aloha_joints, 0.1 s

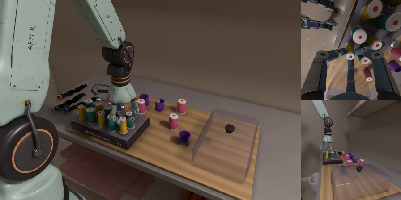R joints 8 10 131 3 31 3, 333 -49 118, 0 1 -100, 97 -24 0, 22, tips 0 -21 145, 17 9 145, -15 9 145. Torso joints 277. Base. Camera -234 -344 578, 81 27 -51, 32 -95 0
[0.145, 0.177, 2.292, 0.052, 0.535, 0.056, 0.16, 0.000, -0.021, 0.145, 0.017, 0.009, 0.145, -0.015, 0.009, 0.145, 0.277, 0.000, 0.000, 0.000]

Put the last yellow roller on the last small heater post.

[0.172, 0.154, 2.242, 0.053, 0.610, -0.014, 0.15, 0.000, -0.020, 0.145, 0.016, 0.008, 0.145, -0.014, 0.009, 0.144, 0.277, 0.000, 0.000, 0.000]
